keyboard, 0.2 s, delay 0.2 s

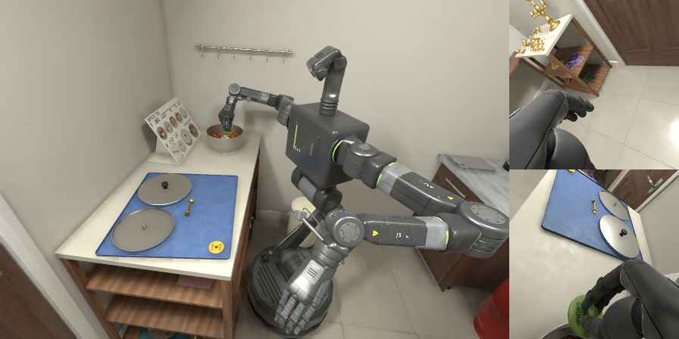R -127 582 1322, -1 100 -1, -38 -1 -92, 4, tips 14 36 124, 24 53 125, 6 56 125, -10 43 56, -22 42 51. L 127 579 309, 0 100 0, 72 0 70, 96, tips 15 12 123, 21 -106 124, 4 -106 125, -13 -107 122, -28 -104 102. Base. Camera 747, 3 55 84, 100 -5 0

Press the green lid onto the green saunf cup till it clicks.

R> d6 f14 w20 x4
